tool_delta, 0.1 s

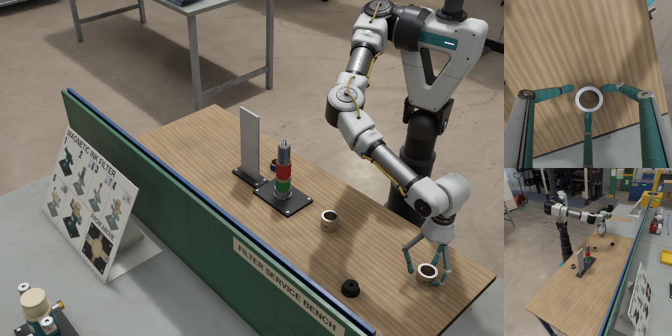R 476 1118 991, 0 100 0, 98 0 -20, 67, tips 0 -40 199, 34 20 199, -35 20 199. Base. Camera 1968, -1 60 80, 100 1 0

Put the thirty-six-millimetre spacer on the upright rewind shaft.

R500500500500500500481t500509500i492496500m508495500 B500500500
